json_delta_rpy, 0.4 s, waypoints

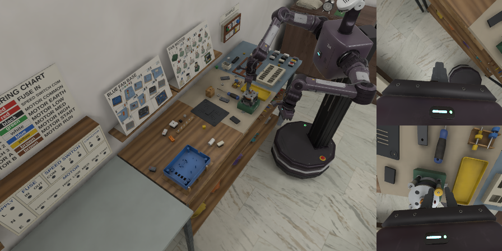R 568 -62 143, 0 1 -100, -49 -87 -1, 29. L 512 375 237, 20 6 -98, -7 -99 -8, 0. Base. Camera 1080 1348 1440, -3 -65 -76, -99 11 -6

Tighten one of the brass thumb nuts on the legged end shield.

{"right": {"position": {"x": -0.5, "y": -0.4, "z": 0.4}, "grip": 0.00}, "left": {"position": {"x": -0.2, "y": -0.2, "z": 0.1}}, "base": {"forward": -0.1, "left": 0.0, "turn_left": 0.0}}
